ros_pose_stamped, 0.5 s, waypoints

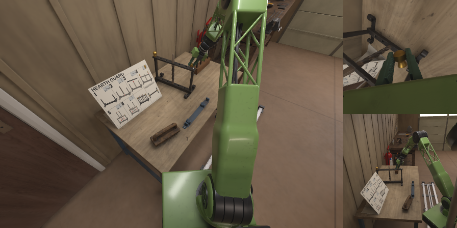R 948 -17 914, 11 45 -89, 10 -89 -44, 28. Base. Camera 16 190 1487, 62 -4 -78, -6 -100 0
pose: {position: {x: 0.9478, y: -0.0167, z: 0.9137}, orientation: {x: -0.971, y: -0.034, z: -0.066, w: 0.228}}
gripper: {position: 0.0278}
base: {forward: 0.0000, left: 0.0000, turn_left: 0.000}

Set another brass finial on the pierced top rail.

pose: {position: {x: 0.8866, y: -0.0065, z: 1.0039}, orientation: {x: -0.856, y: -0.266, z: -0.164, w: 0.412}}
gripper: {position: 0.0000}
base: {forward: 0.0001, left: 0.0000, turn_left: 0.000}
